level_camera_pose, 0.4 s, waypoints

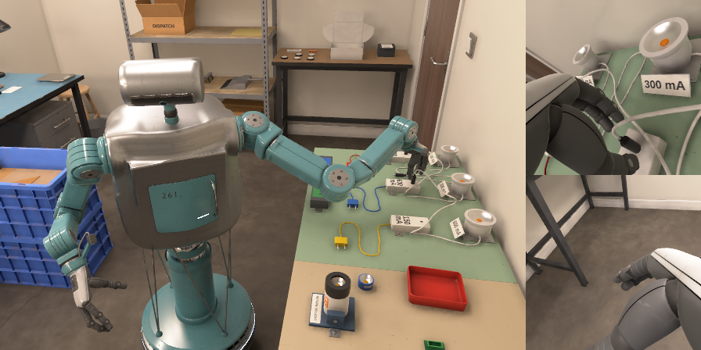R -419 844 784, 73 68 10, -12 26 -96, 96, tips 15 -12 123, 21 106 124, 4 106 125. L 501 722 1236, 0 100 0, -73 0 -69, 40, tips 15 -19 124, 24 -74 126, 6 -74 125. Base. Camera 1591, -1 50 87, 100 3 0
R395711446573568510488526404096t500500500i500500500m500500500 L625681559500600500427500431040t500500500i500500500m500500500 B500500500

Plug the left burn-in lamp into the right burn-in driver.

L609656562500600500427500431040
